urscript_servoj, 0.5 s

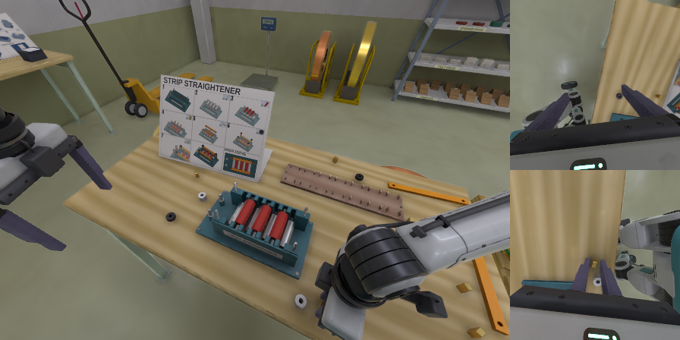R joints 95 35 -117 141 73 -72 42, 245 -130 26, 0 0 -100, -91 42 0, 25. L joints 116 86 -104 125 99 -99 -50, 332 375 179, 0 0 -100, 100 0 0, 128. Torso joints 347. Base. Camera 150 8 518, 70 7 -72, 10 -100 0
servoj([1.6536, 0.6107, -2.0476, 2.4585, 1.2762, -1.2542, 0.7363]) # right
rq_move(206) # right
servoj([2.0270, 1.4942, -1.8070, 2.1783, 1.7233, -1.7289, -0.8742]) # left
rq_move(0) # left
set_torso([0.347])
set_base([0.000, 0.000, 0.0000])

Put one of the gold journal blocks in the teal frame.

servoj([1.6531, 0.6105, -2.0475, 2.4559, 1.2765, -1.2537, 0.7341]) # right
rq_move(255) # right
set_base([0.000, 0.000, 0.0001])
